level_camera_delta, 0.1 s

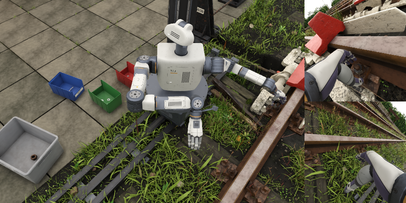R 235 1186 704, 0 100 0, -2 0 -100, 96, tips 15 -12 123, 21 106 124, 4 106 125, -13 107 122, -28 104 102. L 939 1448 1162, 9 98 -16, -99 7 -15, 64, tips 15 -7 124, 21 -86 125, 4 -86 125, -13 -86 122, -28 -89 109. Base. Camera 1560, -1 77 63, 100 1 0

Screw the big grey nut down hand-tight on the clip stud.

R500500500 L500478500500500500501t500500500i500500500m500500500r500500500l500500500 B500500500
